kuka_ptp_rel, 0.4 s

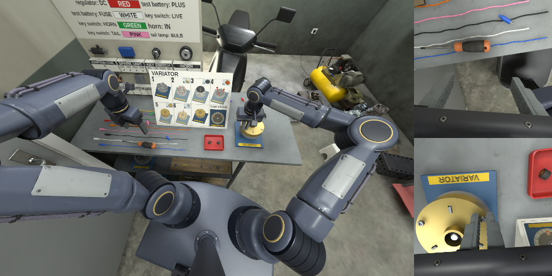R joints 14 60 63 89 -67 85 -130, 484 -43 109, 0 0 -100, -24 97 0, 9. L joints -15 -13 -37 115 -28 70 -15, 273 403 202, 0 0 -100, -3 -100 0, 80. Torso joints 527. Base. Head 17 59. Camera 38 21 675, 50 15 -85, 29 -96 0

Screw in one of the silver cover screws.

R: PTP_REL {A1 0.06, A2 0.00, A3 -0.06, A4 -0.06, A5 0.00, A6 -0.03, A7 -0.13}
R: GRIP(0.4)
L: PTP_REL {A1 -0.01, A2 0.05, A3 -0.01, A4 -0.02, A5 0.02, A6 -0.01, A7 0.00}
